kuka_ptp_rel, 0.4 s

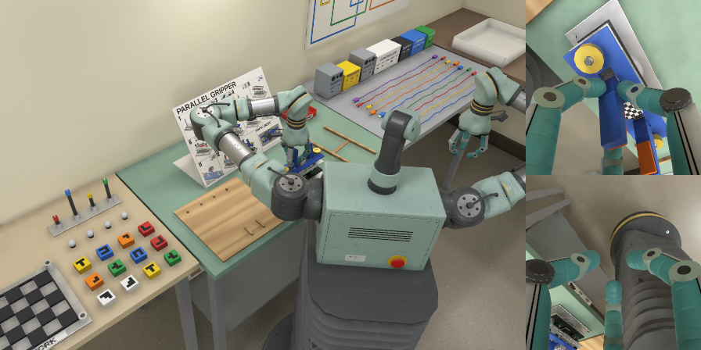R joints 126 65 -97 122 -110 130 25, 353 -320 249, 0 0 -100, -97 23 0, 31, tips 0 -24 146, 20 12 147, -20 12 147. L joints 95 48 -82 127 -120 119 82, 388 202 132, 0 -2 -100, 72 69 -1, 15, tips 0 13 146, 15 -9 146, -14 -9 146. Torso joints 278. Base. Camera -785 249 1130, 74 3 -67, 7 -100 3

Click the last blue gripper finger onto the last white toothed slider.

R: PTP_REL {A1 -0.03, A2 -0.04, A3 -0.02, A4 -0.08, A5 -0.02, A6 -0.01, A7 -0.04}
R: GRIP(30.9)
L: PTP_REL {A1 -0.11, A2 -0.10, A3 -0.06, A4 -0.10, A5 -0.09, A6 -0.08, A7 0.03}
L: GRIP(0.0)
L: SET_thumb({thumb_x 0.0, thumb_y 1.1, thumb_z 0.9})
L: SET_index({index_x -0.5, index_y -0.1, index_z -1.0})
